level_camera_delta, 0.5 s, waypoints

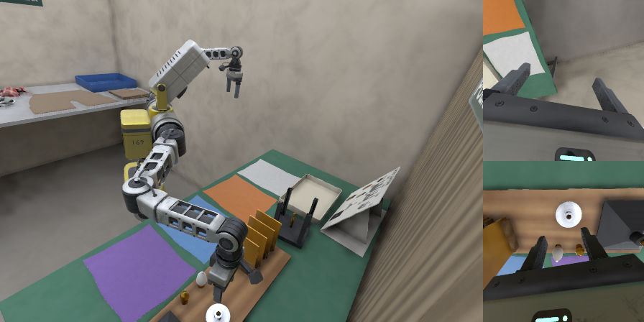R 33 635 397, 0 100 1, -43 0 -90, 60. L -7 353 1365, 0 100 0, -41 0 91, 110. Base. Camera 1596, 6 50 86, 99 -13 0

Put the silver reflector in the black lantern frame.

R497512496499503501484 L500500500
